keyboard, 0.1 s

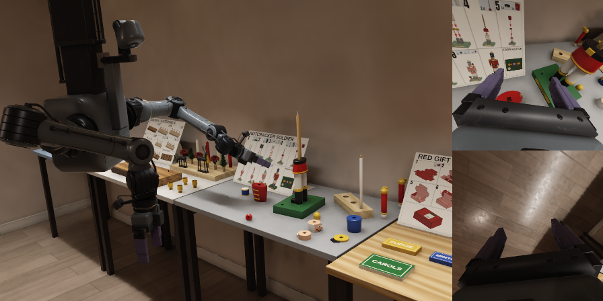R -254 551 1158, 0 100 0, 20 0 98, 94. L 132 553 2010, 81 51 28, 33 0 -95, 94. Base. Camera 1532, -2 23 97, 100 7 0

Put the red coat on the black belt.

L> a6 f10 w5 q4
